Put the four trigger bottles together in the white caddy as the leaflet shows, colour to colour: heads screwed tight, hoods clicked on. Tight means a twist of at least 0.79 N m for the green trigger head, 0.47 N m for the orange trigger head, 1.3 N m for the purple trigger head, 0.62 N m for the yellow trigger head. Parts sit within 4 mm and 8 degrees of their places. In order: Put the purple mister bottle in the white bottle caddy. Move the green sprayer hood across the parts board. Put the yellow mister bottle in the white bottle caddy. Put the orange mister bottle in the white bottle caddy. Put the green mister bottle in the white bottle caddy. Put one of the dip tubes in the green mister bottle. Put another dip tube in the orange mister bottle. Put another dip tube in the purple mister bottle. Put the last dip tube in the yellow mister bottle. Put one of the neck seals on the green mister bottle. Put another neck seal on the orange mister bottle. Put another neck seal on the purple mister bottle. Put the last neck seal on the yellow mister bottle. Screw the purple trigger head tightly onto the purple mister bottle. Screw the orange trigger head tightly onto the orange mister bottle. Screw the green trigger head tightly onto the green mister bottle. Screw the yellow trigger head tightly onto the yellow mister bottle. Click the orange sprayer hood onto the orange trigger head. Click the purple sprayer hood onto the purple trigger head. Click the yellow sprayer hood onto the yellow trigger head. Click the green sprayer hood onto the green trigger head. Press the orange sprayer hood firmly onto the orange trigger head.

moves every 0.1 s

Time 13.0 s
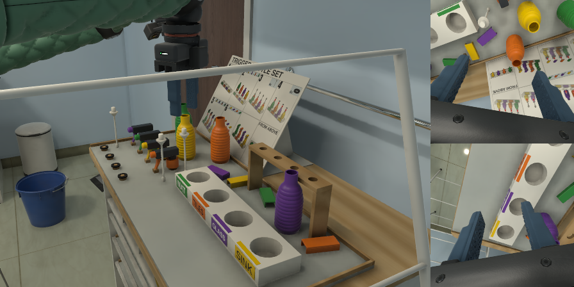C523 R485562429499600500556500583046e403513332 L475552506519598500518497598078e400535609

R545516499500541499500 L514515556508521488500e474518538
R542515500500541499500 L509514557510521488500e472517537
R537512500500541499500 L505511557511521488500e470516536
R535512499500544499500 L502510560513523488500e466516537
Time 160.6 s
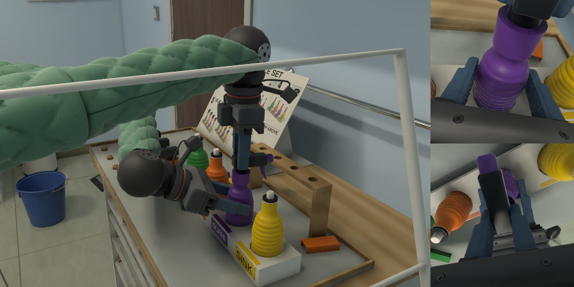C523 R509587421498600500512501401021e417540337 L512608422589541520522500402057e427577533

R501504501500558499500e502499504
R501504500499556498500
R500504500499544498500
R500504500499527498500
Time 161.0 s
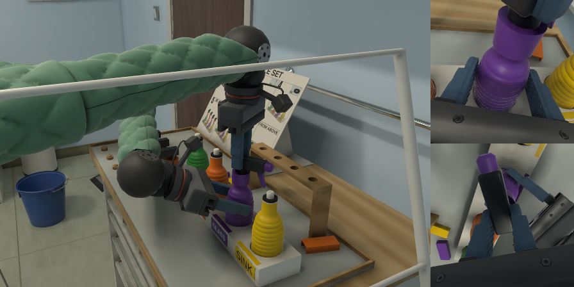C523 R509587422499600501448500415021e416538337 L512608422589541520522501402057e428577532

R501504500500519499500 L498498501499499500500
R501504500500518499500
R500504500499518498500
R500504500499517498500
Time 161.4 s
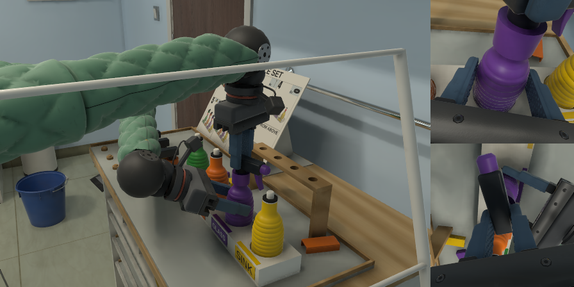C523 R510587422499600501429499429021e416538337 L512608422589541520522501402057e428577532

R500504499500518499500
R500504499500517499500
R500504499499514499500
R500504500499511499500
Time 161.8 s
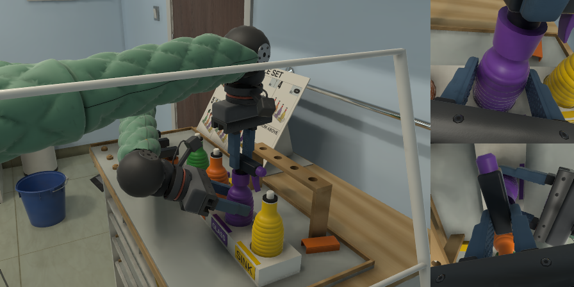C523 R510587422499600501418499443021e416537337 L512608422589541519521501402057e428577533

R500504500499509499500
R500504499499509499500
R499498500500499500500 L499498501500500500500
hold
